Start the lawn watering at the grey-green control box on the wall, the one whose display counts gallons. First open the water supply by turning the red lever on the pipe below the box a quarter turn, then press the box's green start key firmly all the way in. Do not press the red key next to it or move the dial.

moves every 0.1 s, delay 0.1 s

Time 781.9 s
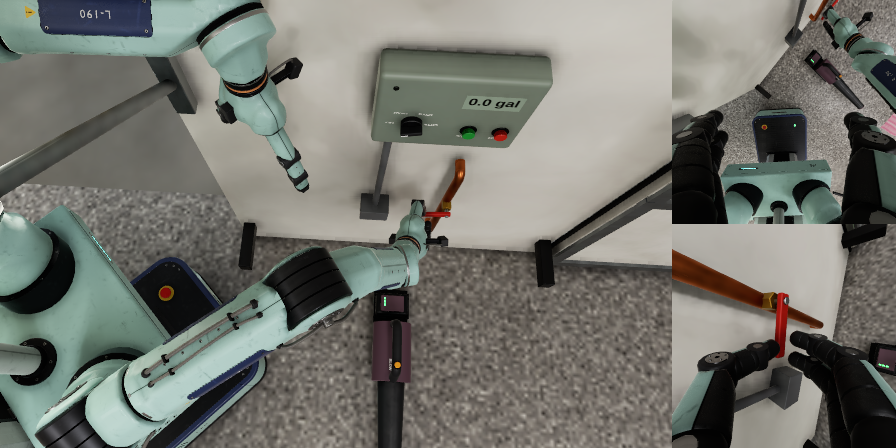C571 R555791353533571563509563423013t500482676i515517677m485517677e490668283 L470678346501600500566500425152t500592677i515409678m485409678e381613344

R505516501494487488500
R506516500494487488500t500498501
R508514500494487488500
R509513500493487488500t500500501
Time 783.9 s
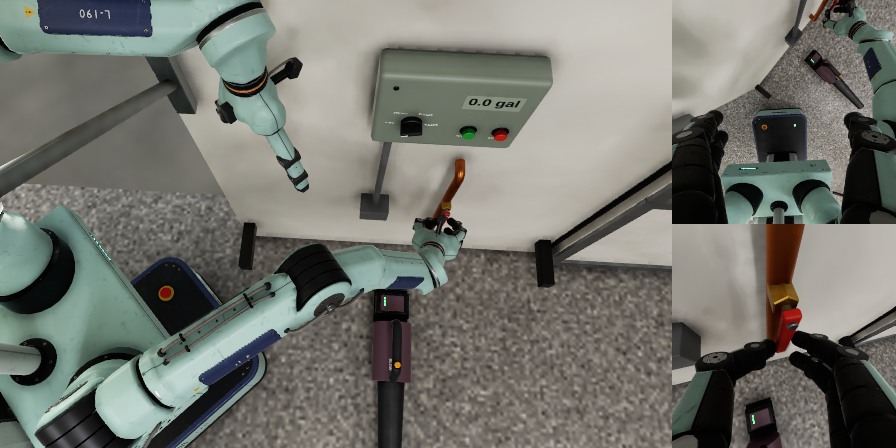C571 R571805354532571563592490463017t500479677i515518678m485518678e490692291 L470678346501600500566500425152t500592677i515409678m485409678e381613344

Rt500504499
hold
R501498499t500500499i500504500m500504500
R500495496t500497499i500506500m500506500
R497490491t500497499
R493483486t500497499
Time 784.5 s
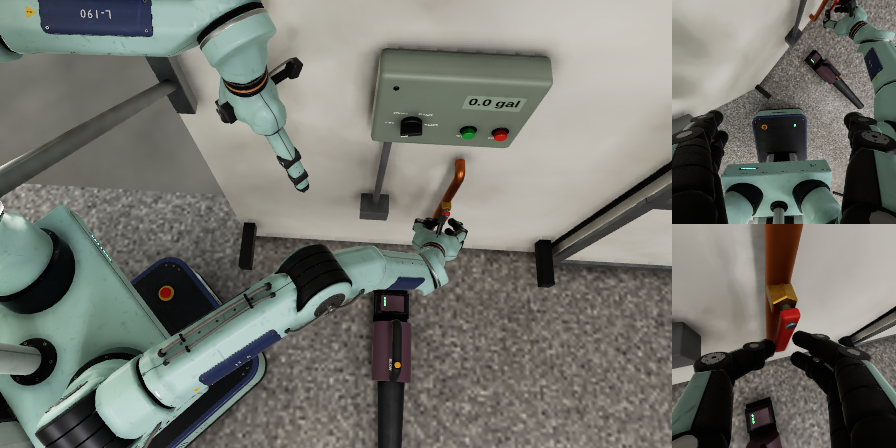C571 R571805354532571563592490463020t500477677i515520678m485520678e490691291 L470679347501600500566500425152t500592677i515409678m485409678e381613344

R491475483500500500500t500498500
R490466480499499499500t500499501
R488459479498498499500
R488454481498497498500
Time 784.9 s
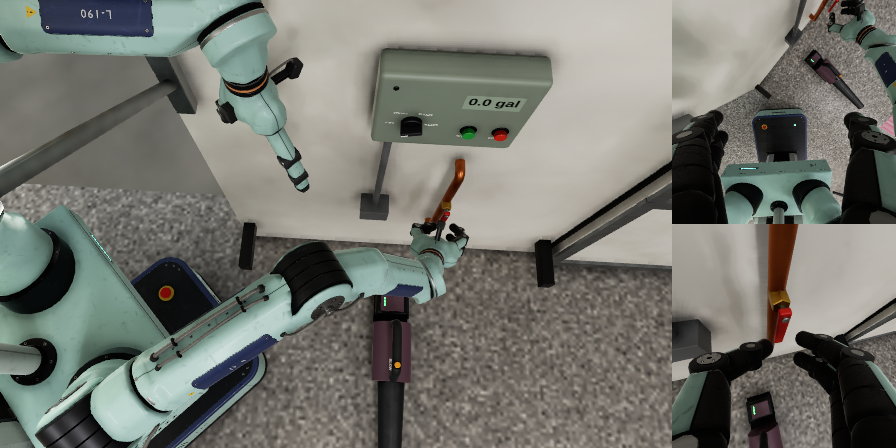C571 R568795347534571562592489463027t500474676i515524678m485524678e490677288 L470679347500600500566500425152t500592677i515409678m485409678e381613344

R489451483498497498500
R490449486498497499500
R491448489498497499500e482455489
R492447492498497499500e480458490
